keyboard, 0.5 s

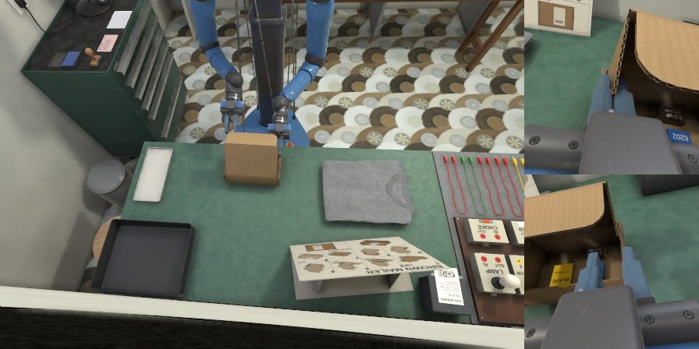R -186 941 676, -7 31 -95, -100 0 8, 26. L 8 972 574, -9 19 -98, -100 -2 8, 6. Base. Camera 1088, -5 90 44, 100 6 0

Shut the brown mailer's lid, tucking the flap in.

R> d53 r60 s9 i18 q8 L> x6
